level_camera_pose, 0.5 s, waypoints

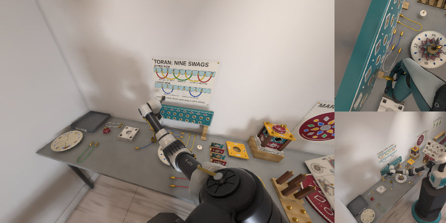R -97 555 674, -52 65 56, 68 71 -19, 2, tips 18 34 106, 18 57 108, 7 45 63, -10 43 56, -22 42 51. Base. Head -45 35. Camera 717, 0 58 82, 100 0 0
R476639419448565556568571481002t500500500i500500500m500500500r500500500l500500500 B500500500 E500500

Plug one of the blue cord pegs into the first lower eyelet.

R477639423449565556568570480000t500504498i501494497r499501500 B500500501
